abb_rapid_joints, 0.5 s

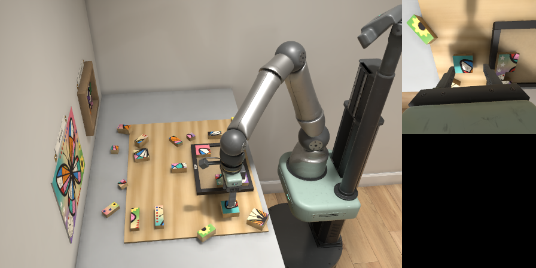R joints 9 19 53 107 -17 62 47, 409 260 72, 1 0 -100, 7 -100 0, 68. Torso joints 308. Base. Camera 597 1153 1066, -8 -77 -63, -100 10 1
MoveAbsJ [9.2,18.8,53.4,107.3,-17.4,62.2,47.2], vmax, fine, tool0;
g_MoveTo 68.1;
Set_torso [308.4];
Set_base [0.0,0.0,0.0];

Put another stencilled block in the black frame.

MoveAbsJ [5.9,21.6,53.1,106.9,-20.1,61.1,55.0], vmax, fine, tool0;
Set_base [0.0,0.1,0.0];
